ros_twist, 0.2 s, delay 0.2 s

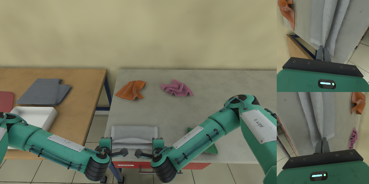R 393 -88 833, 70 1 -72, 72 1 70, 4. L 395 146 833, 69 0 -73, -73 0 -69, 4. Base. Head 0 46. Camera 135 0 1484, 70 0 -72, 0 -100 0

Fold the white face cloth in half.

right_twist: {linear: {x: 0.001, y: -0.003, z: -0.003}, angular: {x: 0.00, y: 0.00, z: 0.00}}
right_gripper: {position: 0.001}
left_twist: {linear: {x: 0.000, y: 0.000, z: 0.000}, angular: {x: 0.00, y: 0.00, z: 0.00}}
left_gripper: {position: 0.001}
cmd_vel: {linear: {x: 0.000, y: 0.000}, angular: {z: 0.00}}
head: {pan: 0.00, tilt: 0.00}
